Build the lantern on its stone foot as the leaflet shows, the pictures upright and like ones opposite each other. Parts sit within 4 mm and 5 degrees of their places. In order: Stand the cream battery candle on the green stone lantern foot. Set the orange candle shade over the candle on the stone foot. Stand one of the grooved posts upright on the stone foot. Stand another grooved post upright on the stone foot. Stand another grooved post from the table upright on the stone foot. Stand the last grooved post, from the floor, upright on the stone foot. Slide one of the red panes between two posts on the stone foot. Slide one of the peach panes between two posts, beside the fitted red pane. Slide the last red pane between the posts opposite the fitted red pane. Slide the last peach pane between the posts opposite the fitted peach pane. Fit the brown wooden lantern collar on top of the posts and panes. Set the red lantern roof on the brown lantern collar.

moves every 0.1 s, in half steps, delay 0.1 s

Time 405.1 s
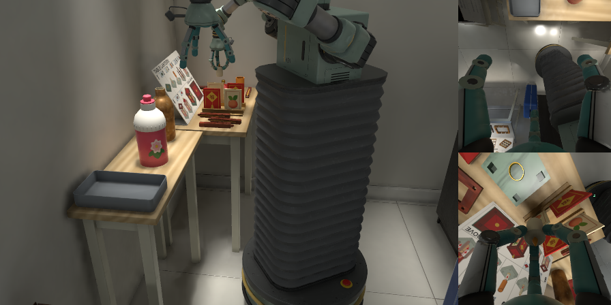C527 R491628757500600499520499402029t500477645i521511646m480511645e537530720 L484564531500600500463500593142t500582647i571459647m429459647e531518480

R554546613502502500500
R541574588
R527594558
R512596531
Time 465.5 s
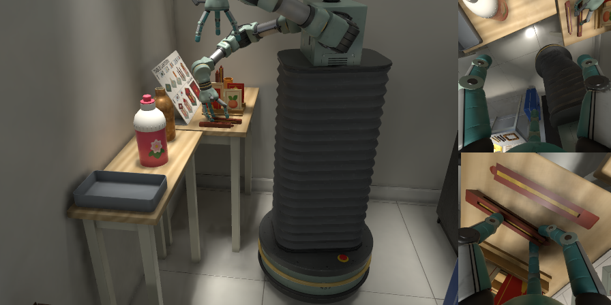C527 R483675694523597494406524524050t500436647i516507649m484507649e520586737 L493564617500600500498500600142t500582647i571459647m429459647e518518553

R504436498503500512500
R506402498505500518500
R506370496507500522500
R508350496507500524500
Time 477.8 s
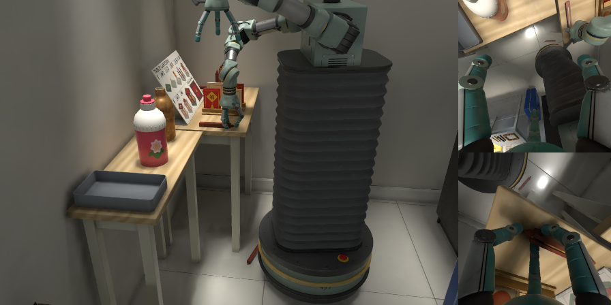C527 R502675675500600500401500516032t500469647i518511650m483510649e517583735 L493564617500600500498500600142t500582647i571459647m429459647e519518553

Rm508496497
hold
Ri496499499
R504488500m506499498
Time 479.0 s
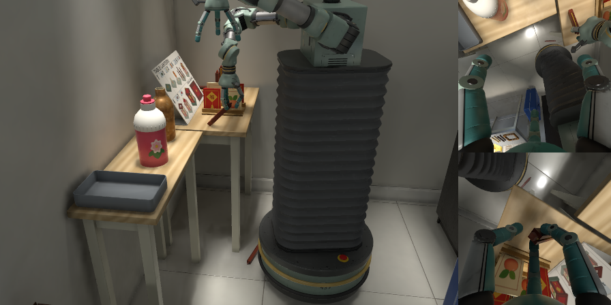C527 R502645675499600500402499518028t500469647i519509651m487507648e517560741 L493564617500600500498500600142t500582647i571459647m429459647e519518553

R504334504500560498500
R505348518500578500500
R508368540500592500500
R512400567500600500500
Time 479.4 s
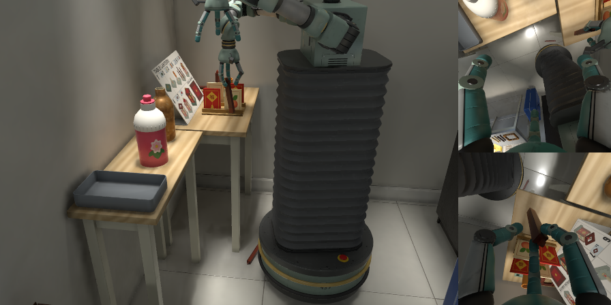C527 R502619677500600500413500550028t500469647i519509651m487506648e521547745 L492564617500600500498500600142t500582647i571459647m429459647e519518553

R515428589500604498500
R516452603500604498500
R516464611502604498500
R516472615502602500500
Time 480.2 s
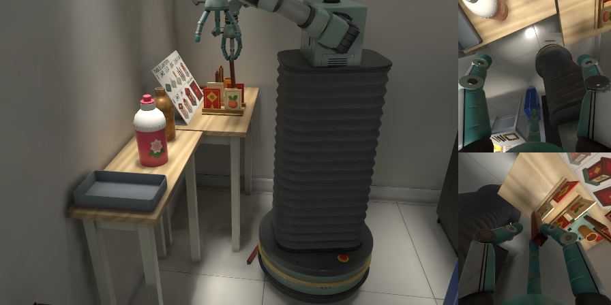C527 R506603709500600500506501600028t500469647i519509651m487506648e545546767 L493564617500600500498500600142t500582647i571459647m429459647e519518553

R515474617502604500500
R516474615502602500500
R518476615502602500500
R518474615502602500500
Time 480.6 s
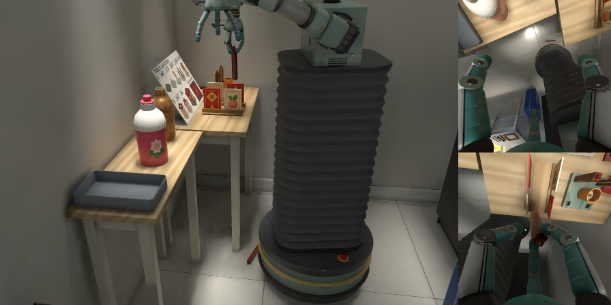C527 R508600728500600499561501579028t500469647i519509651m487506648e561549775 L493564617500600500498500600142t500582647i571459647m429459647e519518553

R517474617500602498500
R517474617500602500500
R517474617500604500500
R518474615502604500500
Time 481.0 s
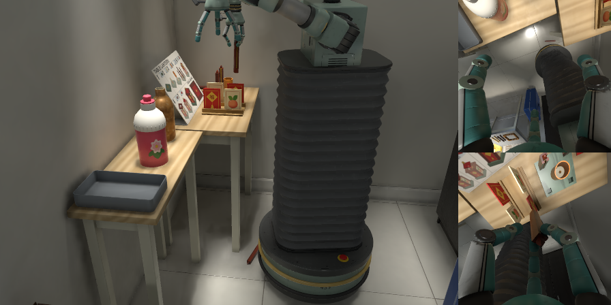C527 R511596748500600499595500532028t500469647i519509651m487506648e572552779 L493564617500600500498500600142t500582647i571459647m429459647e519518553

R518474615502604498500
R516474615502602498500
R516474615502602500500
R516482613502602500500
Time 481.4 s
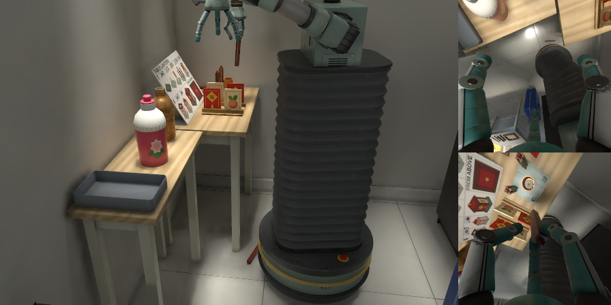C527 R513592770500600499594500467028t500469647i519509651m487506648e580555781 L493564617500600500498500600142t500582647i571459647m429459647e519518553

R516496607502602500500
R515524593502604500500
R512556575502604500500
R509594553502600500500
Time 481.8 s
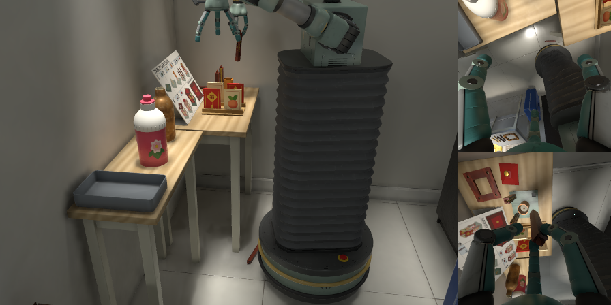C527 R515592786500600499565500424028t500469647i519509651m487506648e582555781 L493564617500600500498500600142t500582647i571459647m429459647e519518553

R506626530502594500500
R505646512500586500500
R504650502500580500500
R504634498500568502500
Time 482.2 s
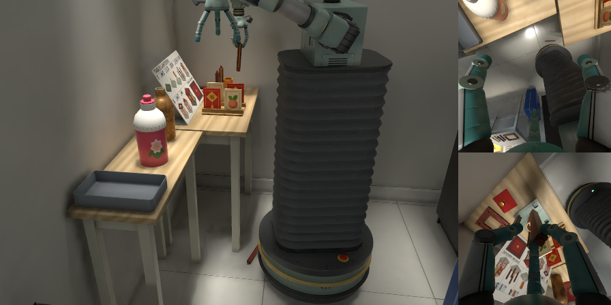C527 R516610793501600500517500401028t500469647i519509651m487506648e585558781 L493564617500600500498500600142t500582647i571459647m429459647e519518553

R504604496500554502500
R502568496500536502500
hold
hold
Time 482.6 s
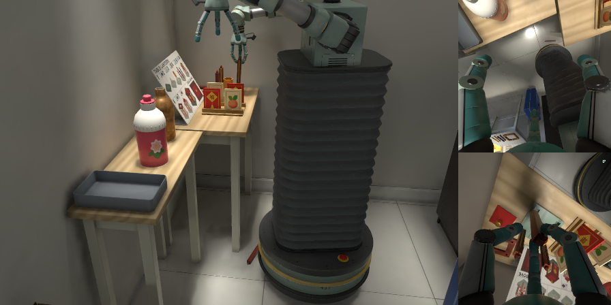C527 R516630793501600500483500401028t500469647i519509651m487506648e585560781 L492564617500600500498500600142t500582647i571459647m429459647e519518553

hold
hold
hold
hold
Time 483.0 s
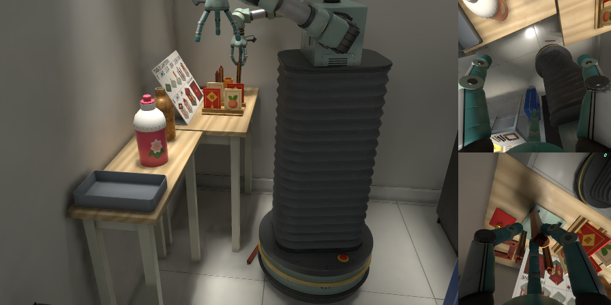C527 R516632793500600500480500402028t500469647i519509651m487506648e585560781 L493564617500600500498500600142t500582647i571459647m429459647e519518553

hold
hold
R500498496500498500500
R498498494500494496500
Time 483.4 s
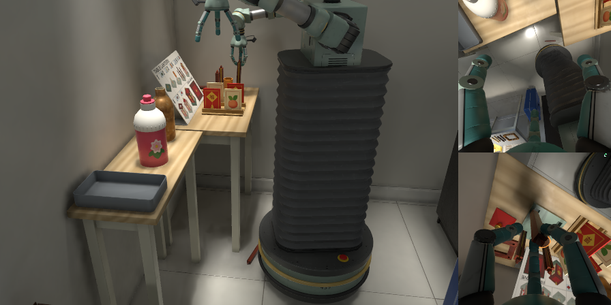C527 R516632793500600500480500402028t500469647i519509651m487506648e585560781 L492564617500600500498500600142t500582647i571459647m429459647e519518553

R494500492498490494500
R492500492499488490500
R492502494496488492500
R496506494498492494500
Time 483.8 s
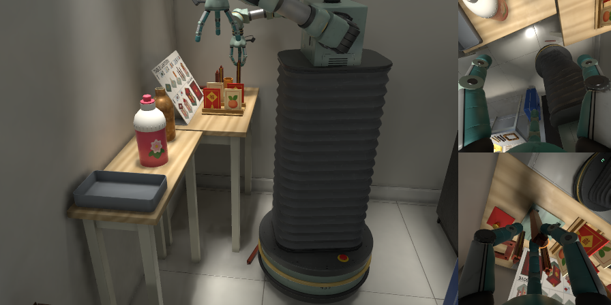C527 R515632792503600499484500401028t500469647i519509651m487506648e582560781 L493564617500600500498500600142t500582647i571459647m429459647e519518553

R500508496498494496500
R502510496
R502508498
R502508498
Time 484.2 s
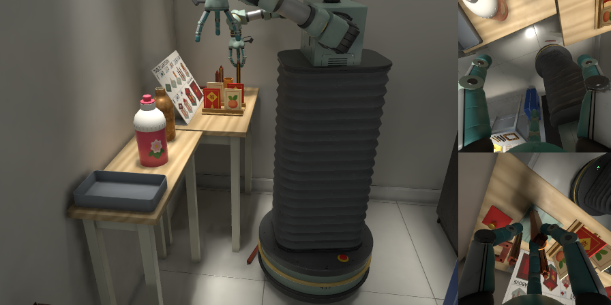C527 R515634792506600498489499401028t500469647i519509651m487506648e579560781 L492564617500600500498500600142t500582647i571459647m429459647e519518553

R502508500
R504508502
R504508504
R504508504
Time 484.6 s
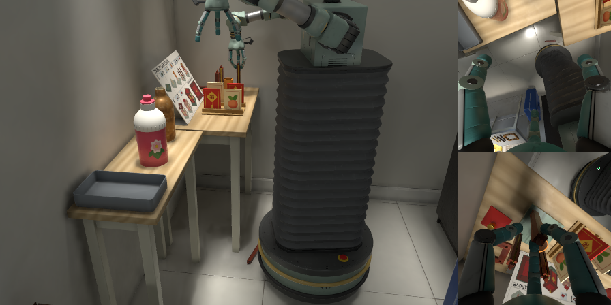C527 R515636792507600498489499401028t500469647i519509651m487506648e579561781 L493564617500600500498500600142t500582647i571459647m429459647e519518553

R502508502
R502510500
R502510498
R502510498
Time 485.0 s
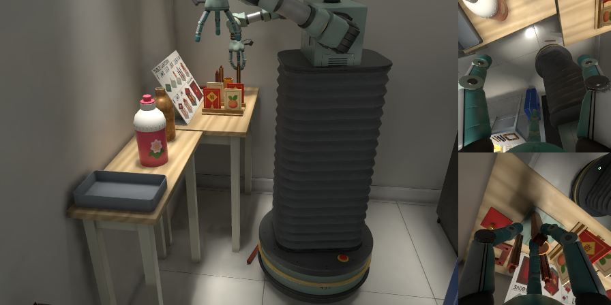C527 R515638793507600498489499401028t500469647i519509651m487506648e578561781 L493564617500600500498500600142t500582647i571459647m429459647e519518553

R502510498
R502508498
R502506498
hold
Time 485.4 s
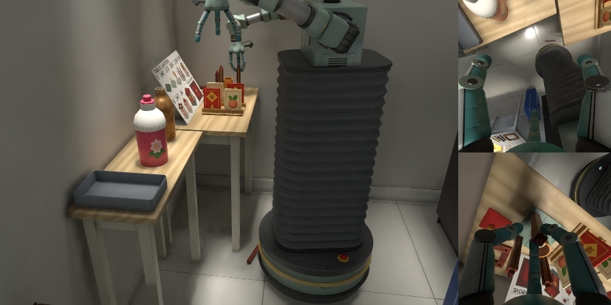C527 R515640793507600498489499401028t500469647i519509651m487506648e578561780 L492564617500600500498500600142t500582647i571459647m429459647e519518553

hold
R504498498
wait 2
R502498498i497499499m502500499
R502494498i499500500m500500501
R502480498t500498500i501501500m499501500
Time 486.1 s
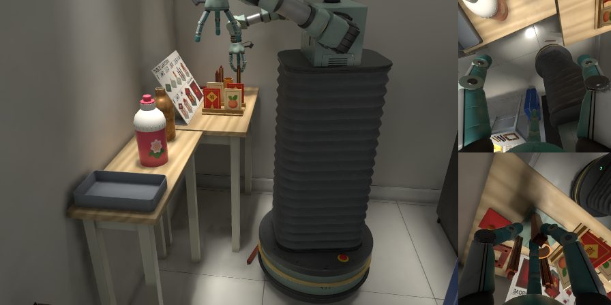C527 R515641793507600498489499401028t500469647i519509651m487506648e578562780 L493564617500600500498500600142t500582647i571459647m429459647e519518553

R502456496502498500500t500497500i503502500m498502500
R504420494502488502500t500495500i504502499m497502499
R509394484500474502500t500492500i507505498m491506499
R523398451500448502500t500494500i510507497m487508499
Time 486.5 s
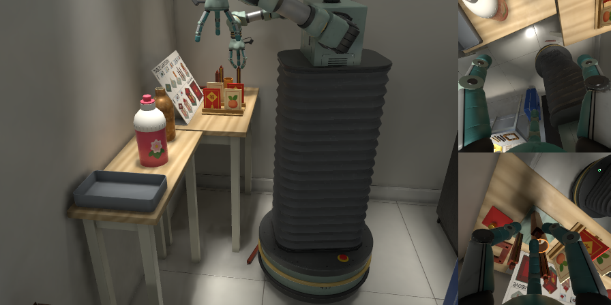C527 R515634793506600499492499400035t500465647i522511651m484508648e579561781 L492564617500600500498500600142t500582647i571459647m429459647e519518553

R539420416498424502500t500499500i506505497
R552442387498408504500t500504500i502502498m494504499
R559454375498402504500t500506500
R561458371498400504500t500507500i499500499
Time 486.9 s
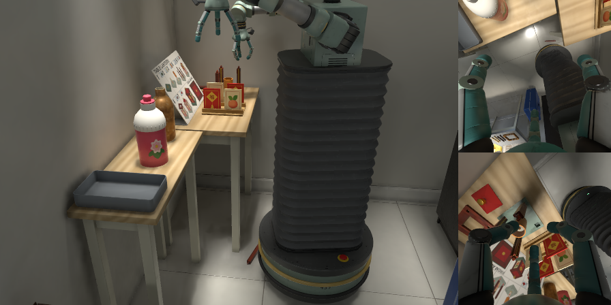C527 R521621780504600501533499406050t500463647i528516647m473515647e588560782 L493564617500600500498500600142t500582647i571459647m429459647e519518553

R561460369498400504500
R559462371496404504500e526504497
R557464379496408504500e514504497
R546470400496424502500e504504498
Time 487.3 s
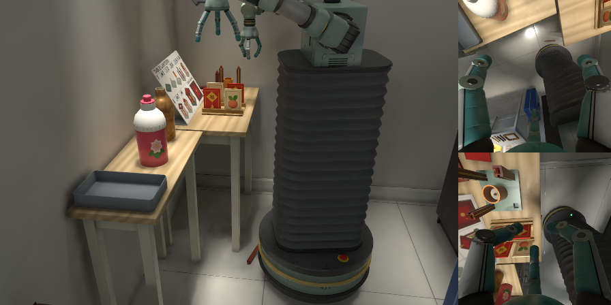C527 R530614759501600502578500438046t500469647i527516647m473515647e596559782 L493564617500600500498500600142t500582647i571459647m429459647e519518553

R536476426498442502500e496500498
R523486455498466500500
R511492477
hold
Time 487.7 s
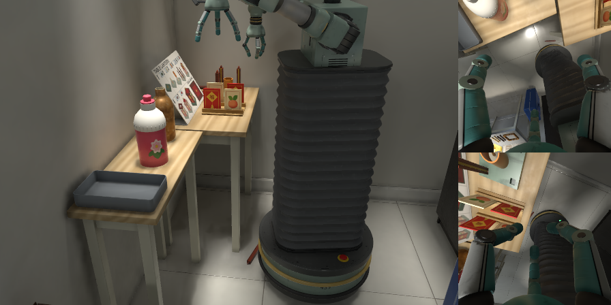C527 R536611748499600501594501465046t500469647i527516647m473515647e597560782 L493564617500600500498500600142t500582647i571459647m429459647e519518553

hold
hold
hold
B500502505
B499504515
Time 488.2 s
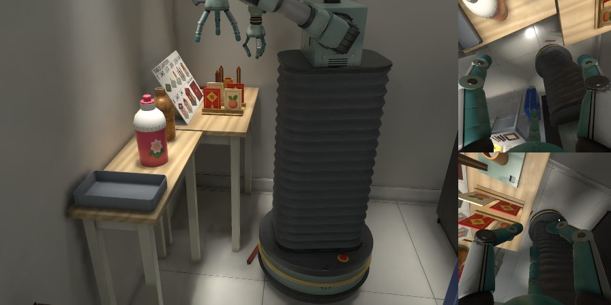C527 R536611747500600500594500466046t500469647i527516647m473515647e596560781 L493564617500600500498500600142t500582647i571459647m429459647e519518552

B498507526
B498511536
B497514546
B496516555
